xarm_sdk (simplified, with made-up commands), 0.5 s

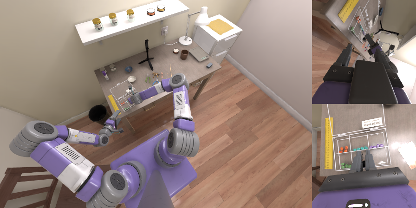R 549 -111 66, 57 7 -82, 12 -99 0, 14. L 427 45 138, 62 -63 -46, 32 -33 89, 70. Camera 24 -32 943, 38 -23 -89, -52 -85 0
right.set_servo_cartesian([549.3, -110.8, 66.3, -180.0, -35.0, 7.1])
right.set_gripper_position(122)
left.set_servo_cartesian([426.6, 44.9, 138.0, 117.7, -0.2, 44.6])
left.set_gripper_position(634)

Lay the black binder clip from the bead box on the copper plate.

right.set_servo_cartesian([557.5, -219.7, 62.2, -180.1, -34.9, 22.5])
right.set_gripper_position(107)
left.set_servo_cartesian([426.5, 44.9, 138.0, 117.7, -0.2, 44.6])
